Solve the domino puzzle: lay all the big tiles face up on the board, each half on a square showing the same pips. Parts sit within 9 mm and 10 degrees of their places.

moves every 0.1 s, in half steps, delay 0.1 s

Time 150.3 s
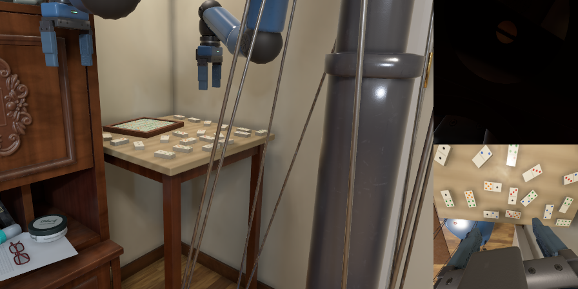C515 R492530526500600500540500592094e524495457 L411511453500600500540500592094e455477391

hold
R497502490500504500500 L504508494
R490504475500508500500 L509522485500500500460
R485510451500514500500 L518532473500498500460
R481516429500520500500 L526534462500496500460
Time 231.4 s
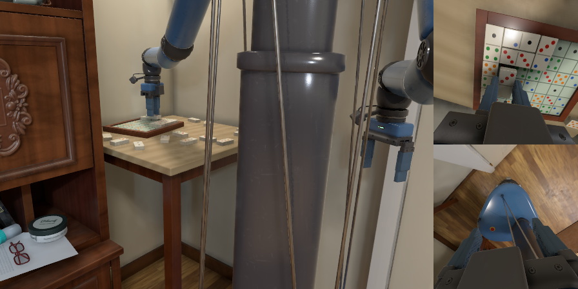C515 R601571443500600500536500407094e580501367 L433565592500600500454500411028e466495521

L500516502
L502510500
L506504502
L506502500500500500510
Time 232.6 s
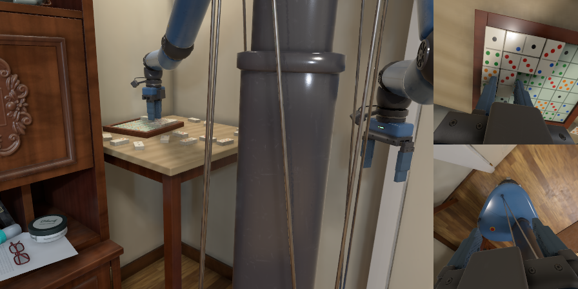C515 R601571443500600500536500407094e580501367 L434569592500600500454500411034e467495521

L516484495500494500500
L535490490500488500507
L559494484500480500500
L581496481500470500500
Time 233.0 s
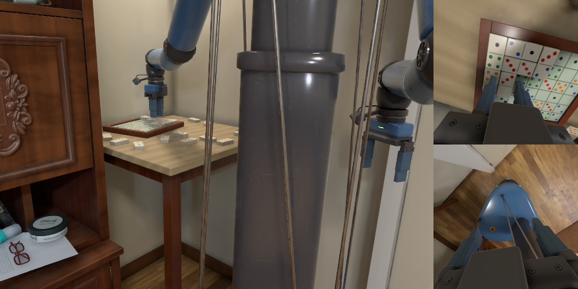C515 R601571443500600500536500407094e580501367 L438566591500600500458500409034e469498518

L601500475500464500500
L610500471500460500500
L614500470500458500500
L616500470500458498500
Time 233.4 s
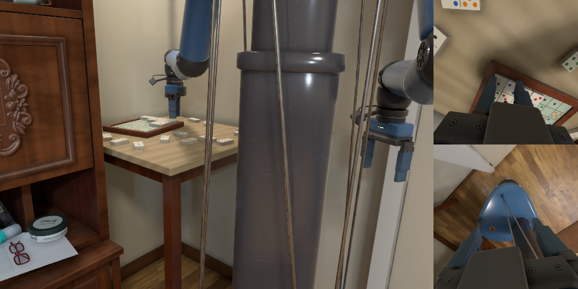C515 R601571443500600500536500407094e580501367 L459565586500600500484500401034e481509509

L614500470500458498500
L614500470498458498500
L616500470498458500500
L616502470500458500500
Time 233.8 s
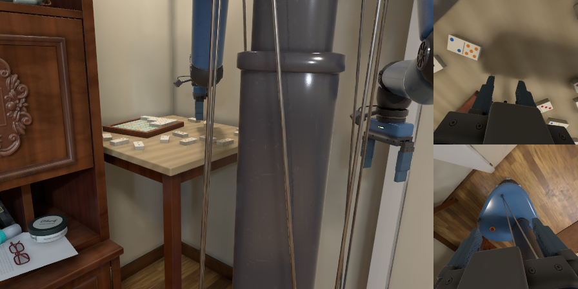C515 R601571443500600500536500407094e580501367 L484565579500600500516500401041e491515500

L614502470500458498500
L614500470500458498500
L614500470500458498500
L614500472500458498500
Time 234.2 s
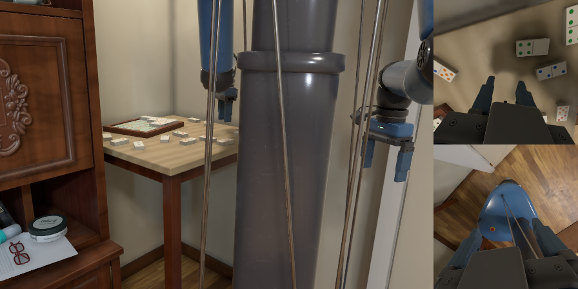C515 R601571443500600500536500407094e580501367 L510565573499600500546500411041e499517494

L612502472500460498500
L604508473500462500500
L583514478500470500500
L559518486500478498500
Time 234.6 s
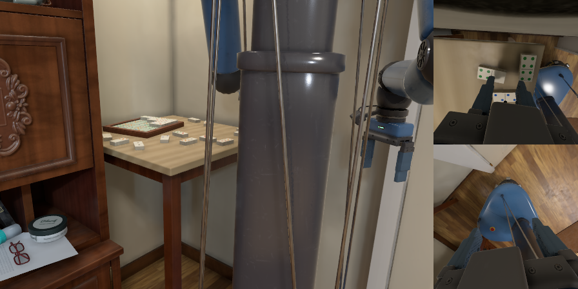C515 R601571443500600500536500407094e580501367 L534566566499600500571501430041e506517492

L534520494500486498500
L514518497
L502512500
L498508500
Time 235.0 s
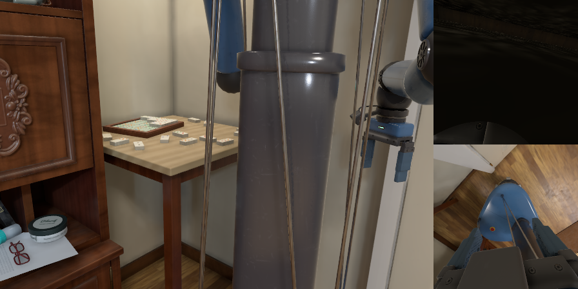C515 R601571443500600500536500407094e580501367 L543570564499600500578501438041e509517492

hold
L500500500
hold
hold
L500506500
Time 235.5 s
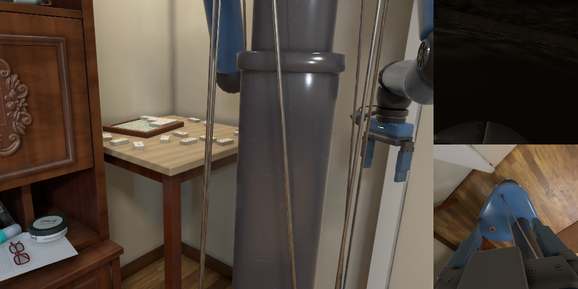C515 R601571443500600500536500407094e580501367 L543572564500600500578500438041e509517492

L500512500500500500495
L500512500
L500506500500500500483
L500502500
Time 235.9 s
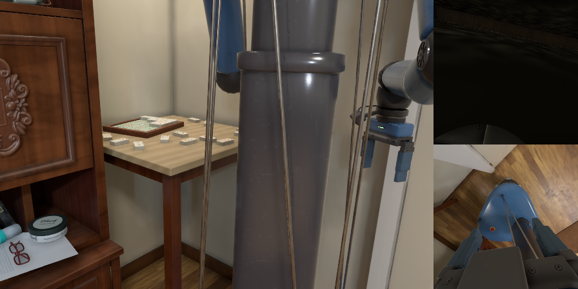C515 R601571443500600500536500407094e580501367 L543574564500600500578500438041e509517492

hold
hold
L500498500
L500486500500500500494
L498470500
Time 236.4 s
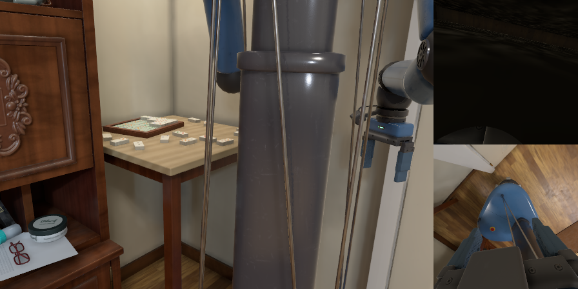C515 R601571443500600500536500407094e580501367 L543573564500600500578500438028e509517492

L484458501
L464454504498498500500
L438462508498496500500
L417474512500496500500
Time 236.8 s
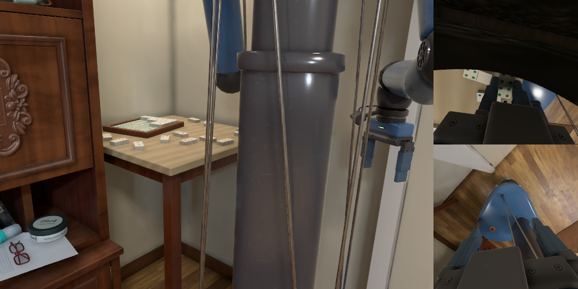C515 R601571443500600500536500407094e580501367 L538564565500600500579500439028e508517492

L399486515500494500500
L387496518500494500500
L381500516500494500500
L381500516500494502500
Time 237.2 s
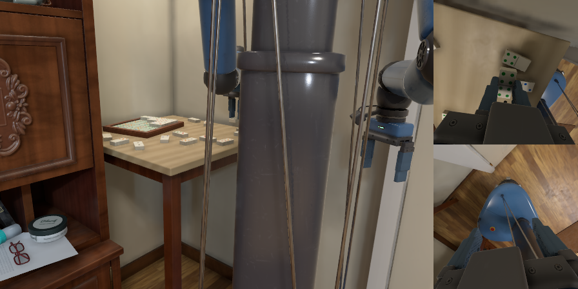C515 R601571443500600500536500407094e580501367 L514562568501600500581499442028e501518491

L381500518500494502500
L383500518500494502500
L383500518500494502500
L381498518500494502500
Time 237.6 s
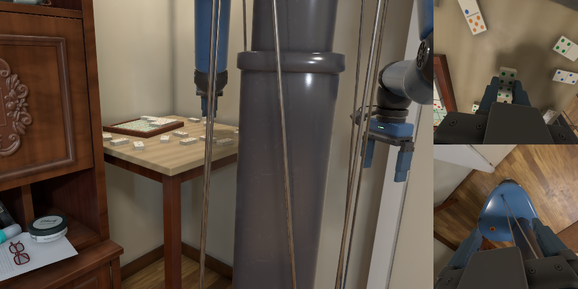C515 R601571443500600500536500407094e580501367 L488562572501600500584499446028e493518493

L381498518500494502500
L381500518500494500500
L381500518502494500500
L383498518502494502500
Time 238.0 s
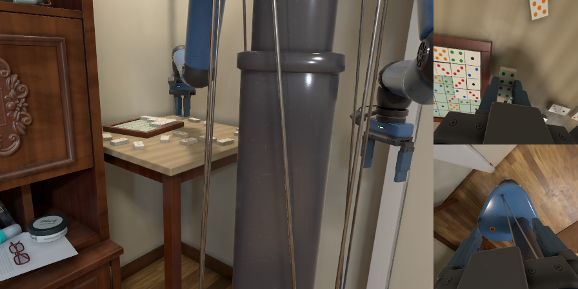C515 R601571443500600500536500407094e580501367 L461562576501600500586499450028e484514499

L387500518500494502500
L395504515500494502500
L415508512500496502500
L439510510
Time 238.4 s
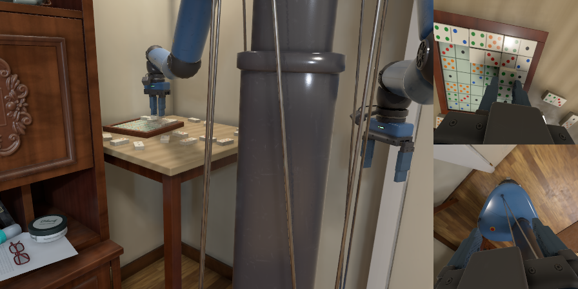C515 R601571443500600500536500407094e580501367 L437563579501600500589499454028e473508507

L466506506500498500500
L488502503
hold
hold
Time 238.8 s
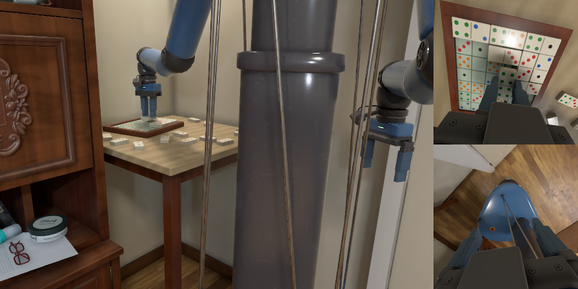C515 R601571443500600500536500407094e580501367 L431564581501600500589499455028e468504510

hold
hold
L500504500
L500510498
L500514500
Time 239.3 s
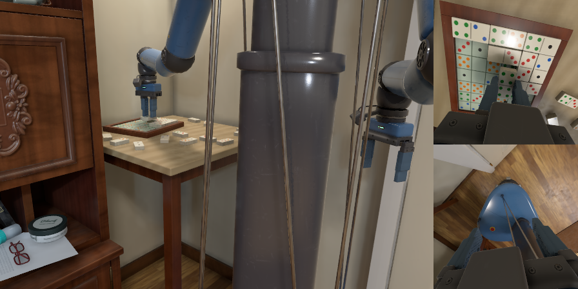C515 R601571443500600500536500407094e580501367 L431565581501600500589499455028e468504510

L500518500
L502516500
L504510502502500502500
L504504502
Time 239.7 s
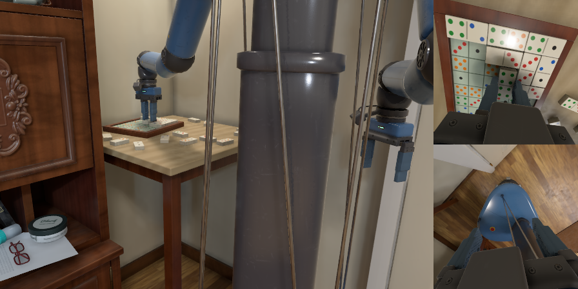C515 R601571443500600500536500407094e580501367 L431568581501600500589499455028e468504510

L504500502500500500510
L504500502500500500506
L502500500
hold
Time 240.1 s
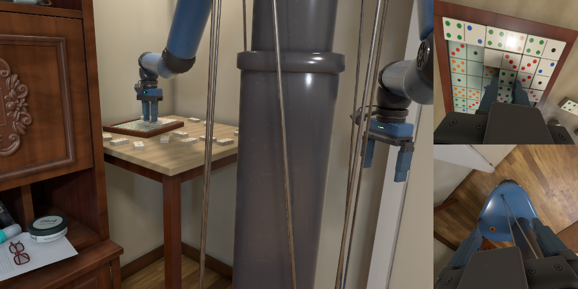C515 R601571443500600500536500407094e580501367 L432569581500600500589500455028e469505510

hold
hold
L500498500
L500490500
L502482502
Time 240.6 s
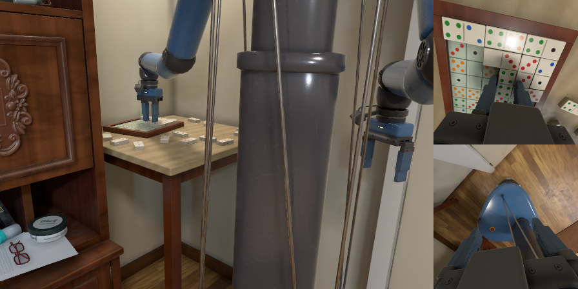C515 R601571443500600500536500407094e580501367 L432569581500600500589500455034e469505510

L516484507500498500500
L535490514500494500507
L558494522500488500500
L580496531500484500500
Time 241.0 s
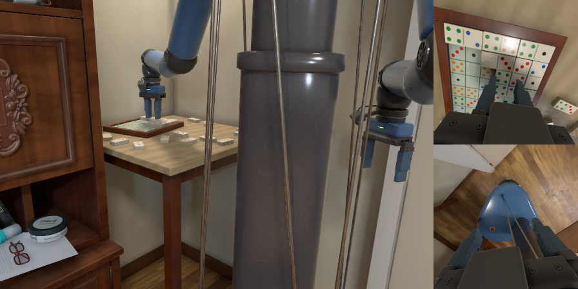C515 R601571443500600500536500407094e580501367 L435566583500600500590500456034e471505510

L599498538498480500500
L609500543500478498500
L613500545500478498500
L613500545500478500500
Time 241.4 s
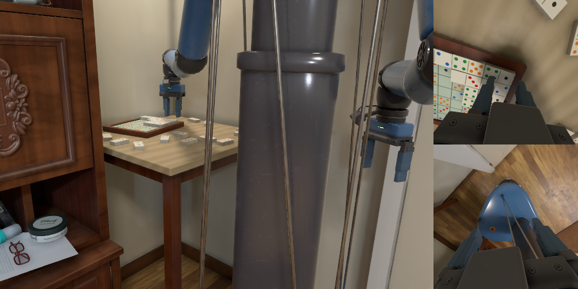C515 R601571443500600500536500407094e580501367 L456566591500600500595500470041e479505514

L609502545500478500500
L603508539500480500500
L582512533502484500500
L560518524502488498500
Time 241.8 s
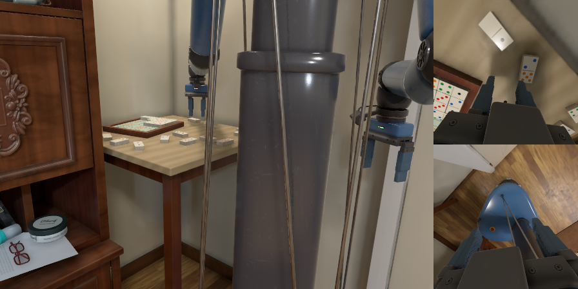C515 R601571443500600500536500407094e580501367 L481567600499600499599501486041e489501521

L533520512500492498500
L510516505
L502512500
L500506500
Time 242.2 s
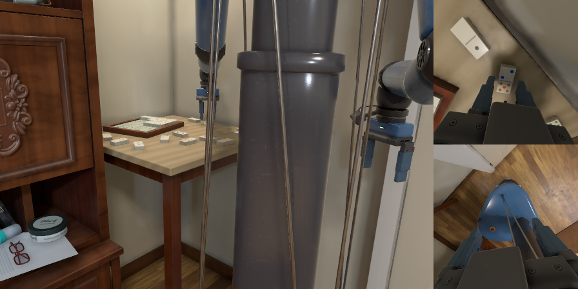C515 R601571443500600500536500407094e580501367 L489571603500600499600500493041e492497525

hold
hold
L500506500
L500512500500500500495
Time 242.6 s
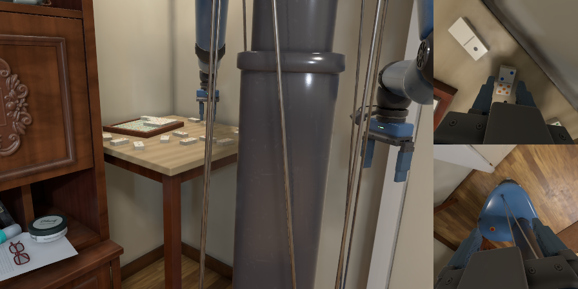C515 R601571443500600500536500407094e580501367 L489571604500600500600500492041e492497525

L500510500
L500506500500500500483
L500504500
hold
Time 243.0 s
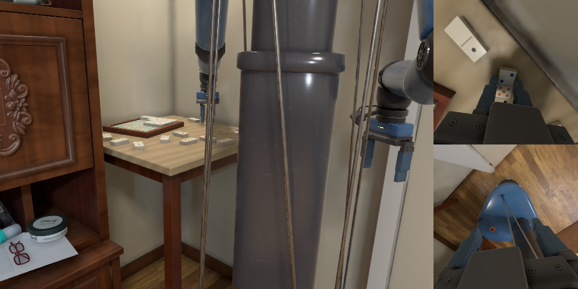C515 R601571443500600500536500407094e580501367 L489574604500600500600500493029e492496526

hold
L500498500500500500494
L500486500
L498472498502498500500
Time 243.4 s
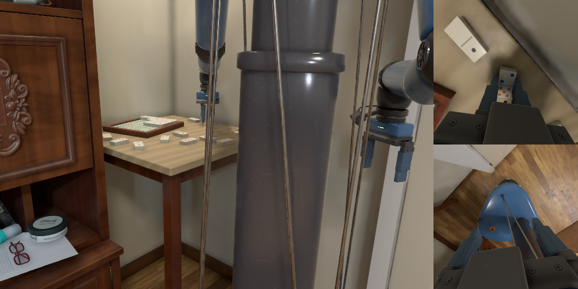C515 R601571443500600500536500407094e580501367 L489573604500600500600500493028e492496526

L488458495500488500500
L476452494500472500500
L461460489500452500500
L447474484500434500500
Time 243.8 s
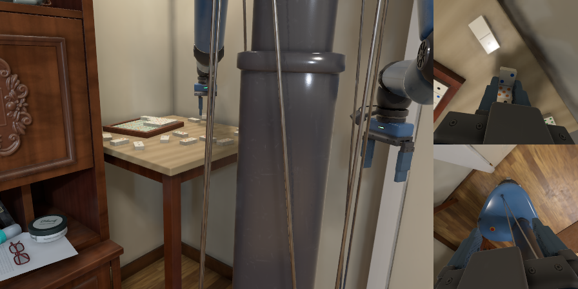C515 R601571443500600500536500407094e580501367 L486564602500600501600500508028e491499523

L433488480500420500500
L424496477498410500500
L422498477500406500500
L422500477500406500500
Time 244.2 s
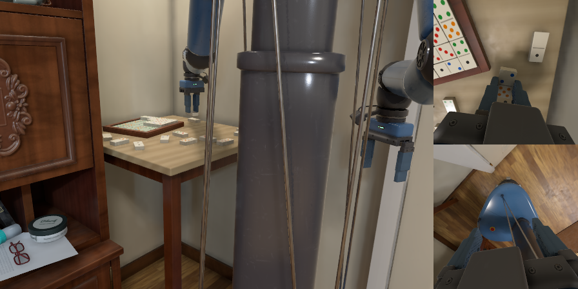C515 R601571443500600500536500407094e580501367 L470562598500600500575500566028e485502520

L422500475500406500500
L422500475500406500500
L424500475500406500500
L424500477500404500500
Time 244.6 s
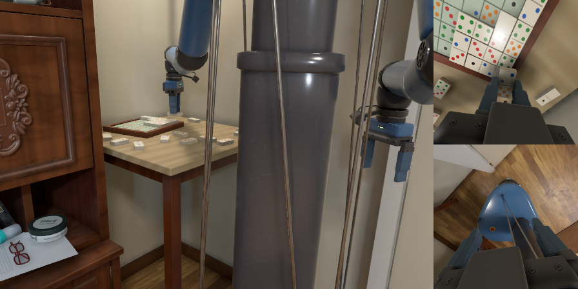C515 R601571443500600500536500407094e580501367 L453562593500600500513500599028e478503516

L422498477500404500500
L422498477500406500500
L426502477498410502500
L430506479498416502500
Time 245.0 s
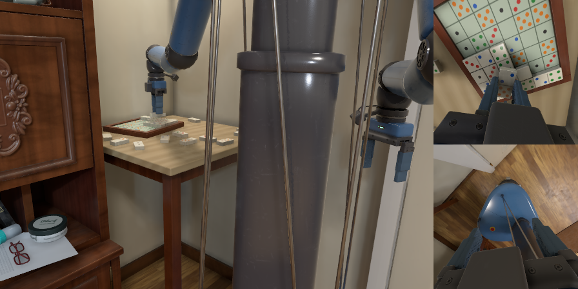C515 R601571443500600500536500407094e580501367 L436562587500600500443500583028e470502515

L443508484500430500500
L459508489500450500500
L478506493500472502500
L492502497500488502500
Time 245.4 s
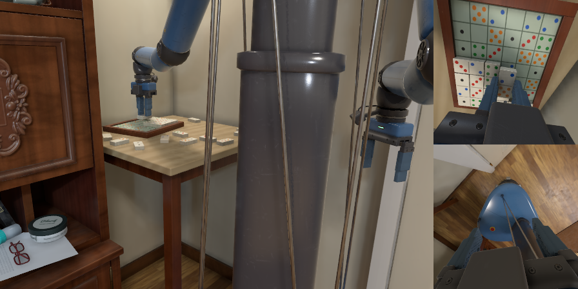C515 R601571443500600500536500407094e580501367 L424564584500600500412500548028e464499515

hold
hold
L502504502
L500510500
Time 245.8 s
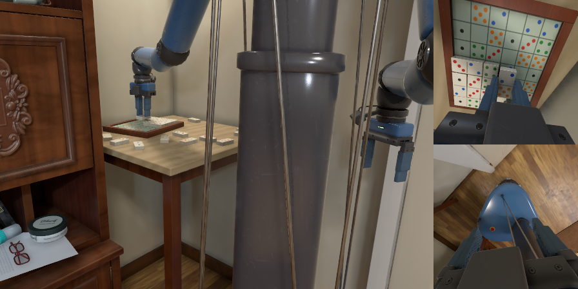C515 R601571443500600500536500407094e580501367 L424564584500600500411500545028e464499515

L500516500
L500518500502500500500
L502514500
L504510502
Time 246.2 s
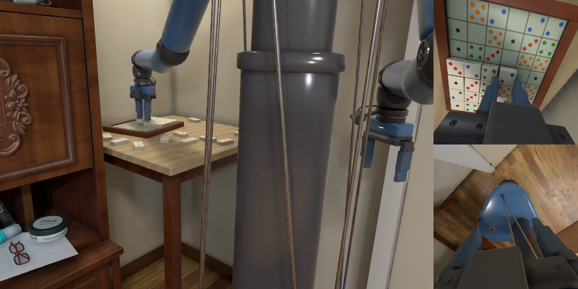C515 R601571443500600500536500407094e580501367 L424568584500600500411500545028e464499515

hold
L504500502500500500510
L504500502500500500506
L502500500
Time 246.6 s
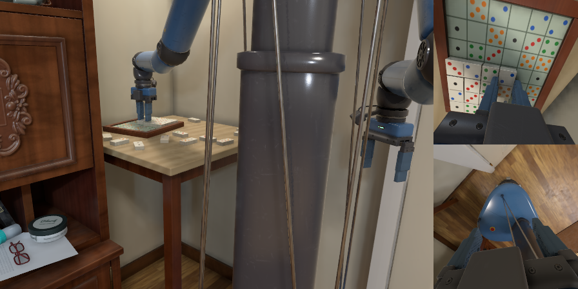C515 R601571443500600500536500407094e580501367 L425569584500600500411500545028e464499515

hold
L500498500
L500490500
L500482496
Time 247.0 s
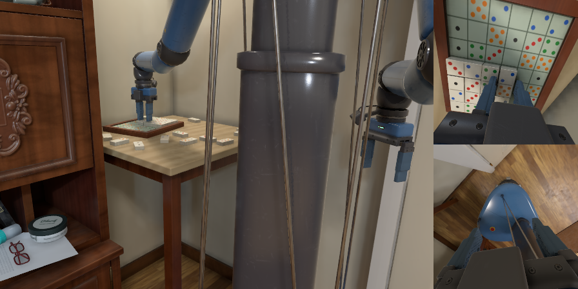C515 R601571443500600500536500407094e580501367 L425569584500600500411500545034e464499515

L503484482500494500500
L506490464500488500507
L510494435500482498500
L512496413500474498500
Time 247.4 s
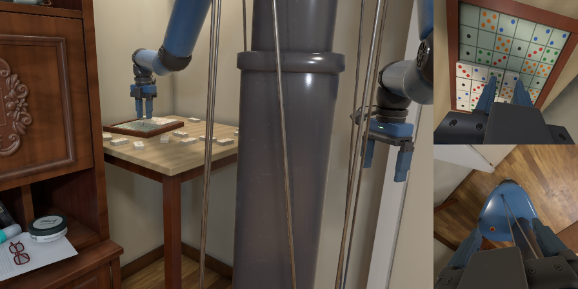C515 R601571443500600500536500407094e580501367 L426566579500600500408500540034e466503511

L513500395500468500500
L516500381498464500500
L518500375498460500500
L518502377498460500500
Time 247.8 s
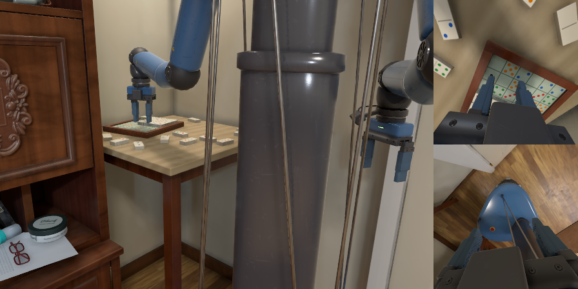C515 R601571443500600500536500407094e580501367 L429565555500600501401500516041e473515492

L518502377498462500500
L518502377500462500500
L516504381500462498500
L514508387498466498500
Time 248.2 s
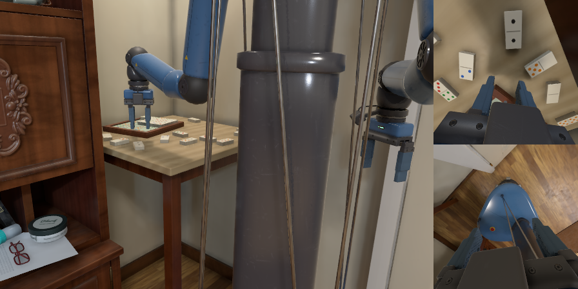C515 R601571443500600500536500407094e580501367 L433565528500600501401500486041e485522472

L512516409498472500500
L510522435498478500500
L506522464498488500500
L501520486
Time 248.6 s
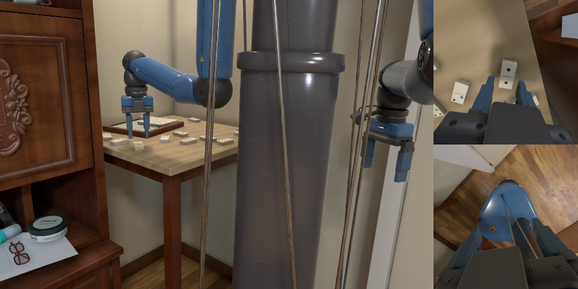C515 R601571443500600500536500407094e580501367 L436569510500600500406500467041e496524460

L500514496
L500508500
hold
hold
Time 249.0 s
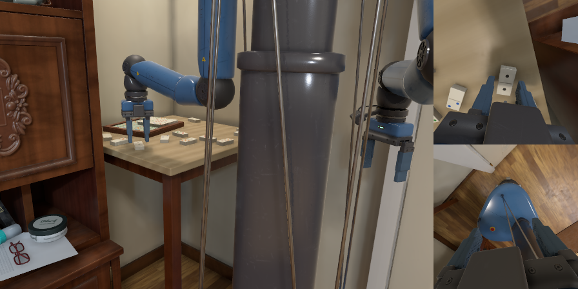C515 R601571443500600500536500407094e580501367 L436572509500600500406500467041e497524459

hold
L498506500
L498514500500498500495
L498512500
L500508500500500500483
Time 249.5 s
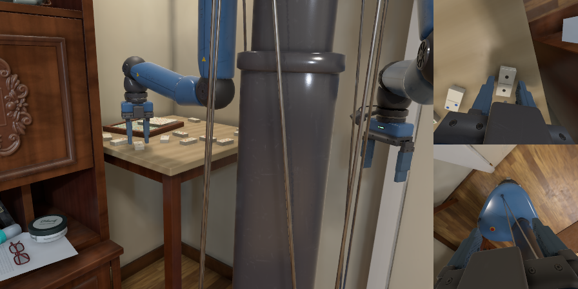C515 R601571443500600500536500407094e580501367 L435573509500600500406500466041e497524459

hold
L500500500
L500488500
L500472502500502500494
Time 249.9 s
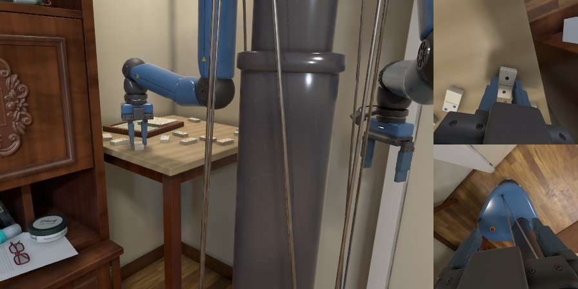C515 R601571443500600500536500407094e580501367 L435574509500600500406500466028e497524459

L501456514500506500500
L502450530500514500500
L501460552500524500500
L503474572500532500500
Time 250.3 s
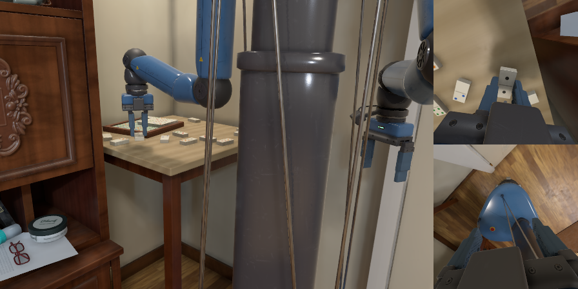C515 R601571443500600500536500407094e580501367 L436566512500600500404500472028e495524461

L504486588500540498500
L503496598500544498500
L503500602502546500500
L503500602502546500500
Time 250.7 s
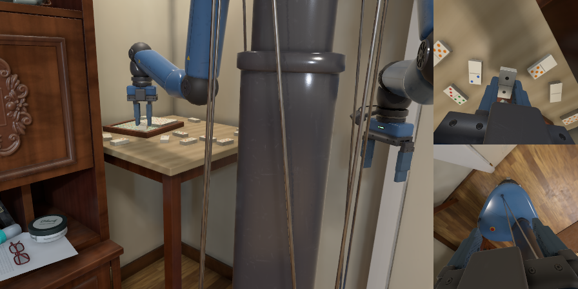C515 R601571443500600500536500407094e580501367 L436562531500600499400500501028e486523472

L503502598502544500500
L502504592502542500500
L503508574502534500500
L502510554502524500500
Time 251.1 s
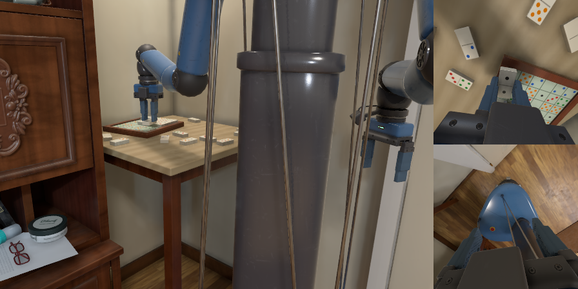C515 R601571443500600500536500407094e580501367 L437563553500600500406500534028e479519486

L502508530500514500500
L501504510
hold
hold
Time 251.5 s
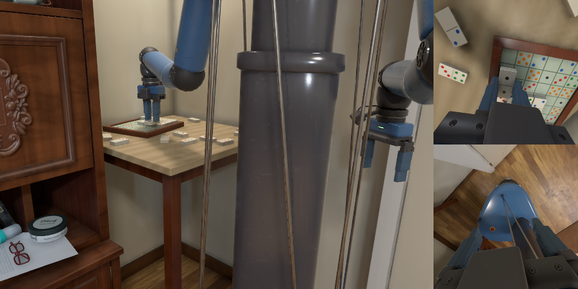C515 R601571443500600500536500407094e580501367 L437565561500600499411501545028e477516492

hold
hold
L500504500
L500510500
L500516500
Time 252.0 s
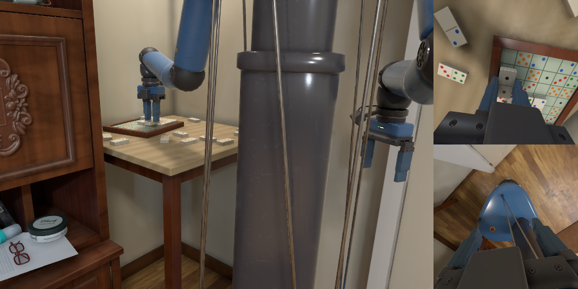C515 R601571443500600500536500407094e580501367 L437565561500600500411500545028e477516492

L500518500
L500518502
L502514502
L504508502
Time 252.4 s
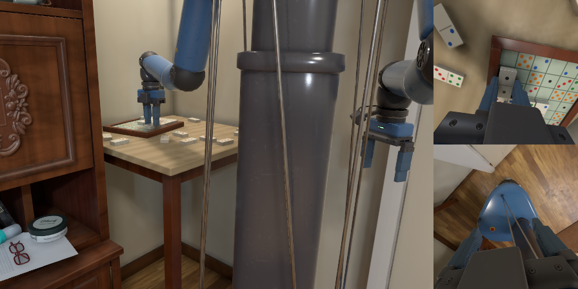C515 R601571443500600500536500407094e580501367 L437569561500600500411500545028e477516492

L506502502502500500510
L506500500502500500506
L502502500500500500500
hold
